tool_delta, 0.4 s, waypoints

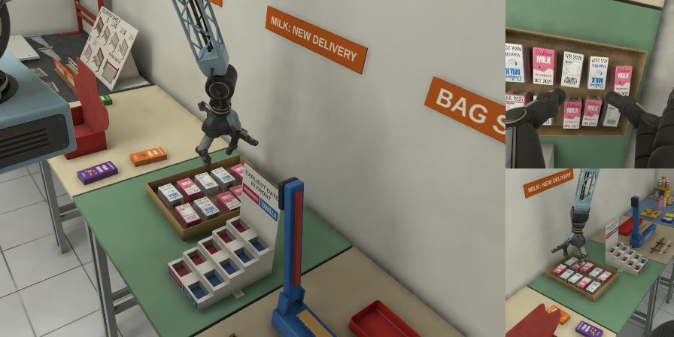R -41 778 1198, 1 98 19, 76 -13 64, 63, tips 0 -50 176, 30 123 159, 0 36 178, -30 121 160. Camera 925, 5 57 82, 100 -8 0

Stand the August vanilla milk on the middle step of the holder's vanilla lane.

R482521552501484505485t500508499i500501499m500492499r500504496
